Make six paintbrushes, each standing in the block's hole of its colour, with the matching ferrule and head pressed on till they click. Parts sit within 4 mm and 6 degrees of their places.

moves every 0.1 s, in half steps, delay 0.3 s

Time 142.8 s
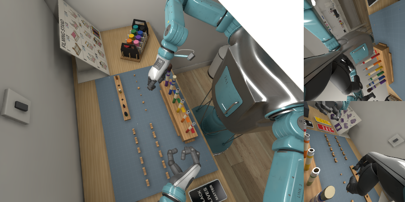C563 R503637333499600496433497426012t517527606i517566607m506543574e531595426 L527628269483531594402500482012t517472607i518434607m506457574e579614212

R406554453494500497500e480540430
R406554455494500497500e484540423
R412550456496500497500
R432546467
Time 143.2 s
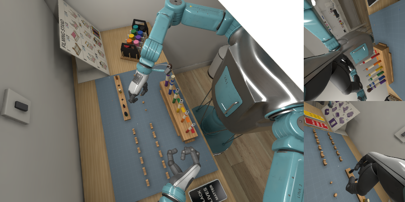C563 R483648324503600493433497426013t517527607i517566607m506543574e527602412 L527628269483531594402500482012t517472607i518434607m506457574e579614212

R459540479498500500500
R479524491
R492510497
hold
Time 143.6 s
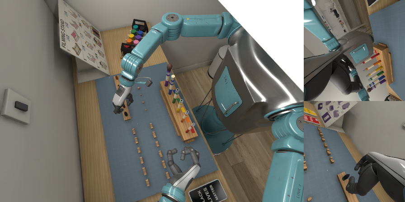C563 R470657317505600492433497426013t517527607i517566607m506543574e525609398 L527628269483531594402500482012t517472607i518434607m506457574e579614212

hold
hold
R505516495
R508532489
R507548491
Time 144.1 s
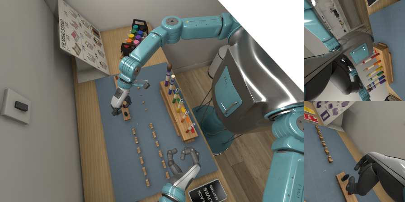C563 R469659317505600491433497426013t517527607i517566607m506543574e525610397 L527628269483531594402500482012t517472607i518434607m506457574e579614212

R503550496t500503500i500498501
R500544500t500505500i500496501
R500530500i500495500
R500516500t500503500i501495500
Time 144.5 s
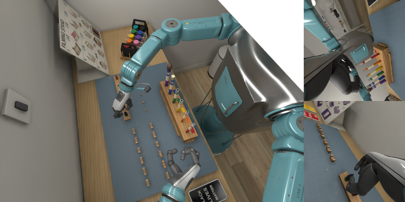C563 R470666315505600491433497426013t517527607i517566607m506543574e526615396 L527628269483531594402500482012t517472607i518434607m506457574e579614212

Ri501495500
Rt500502500i501495500
Rt500500499i500499499
Rt500502498i500497498
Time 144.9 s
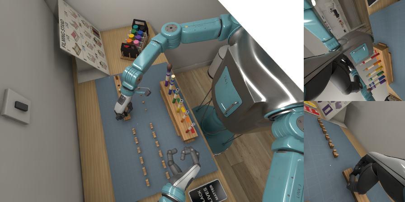C563 R470671315504600491433497426005t517532607i518561608m506543574e526617395 L527628269483531594402500482012t517472607i518434607m506457574e579614212

Rt501506496i501493496m500500497
Rt501509495i502491495
R500496500t501508496m500500497
R502474500t501509496i502490495m500500497
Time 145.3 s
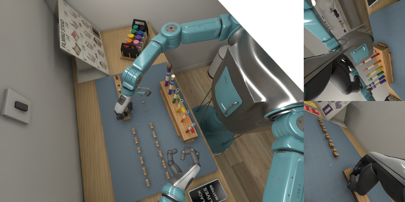C563 R470671315504600491433497426003t517532606i518559608m506543574e526617395 L527628269483531594402500482012t517472607i518434607m506457574e579614212

R510448504m500500497e496466516
R535432509m500500497e496452540
R564430518502500502500m500500497
R583436523
